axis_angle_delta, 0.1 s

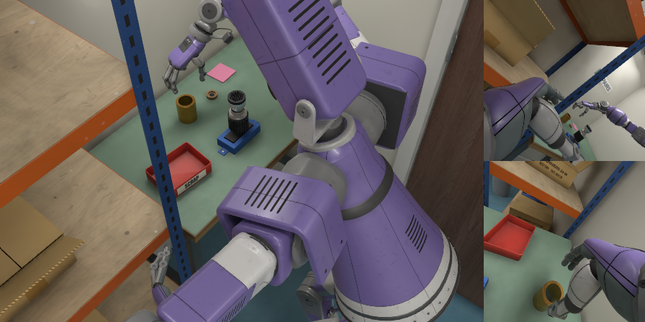R 592 -265 148, 0 0 -100, 52 86 0, 72, tips 15 3 124, 24 90 125, 6 90 125, -10 40 66. L 230 242 230, 4 -100 -3, -100 -3 -8, 96, tips 15 12 123, 21 -106 124, 4 -106 125, -13 -107 122. Base. Camera -139 626 1170, 34 -54 -77, -86 -50 -3

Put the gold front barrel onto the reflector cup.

right position: 1.5 0.0 -1.5; rotation: -0.05 -0.01 1.00 9.5; gripper: 7.2; thumb: 0.0 0.0 0.0; index: 0.0 0.0 0.0; ring: 0.0 0.0 0.0
left position: 0.0 0.0 0.0
base: 0.0 0.0 0.0
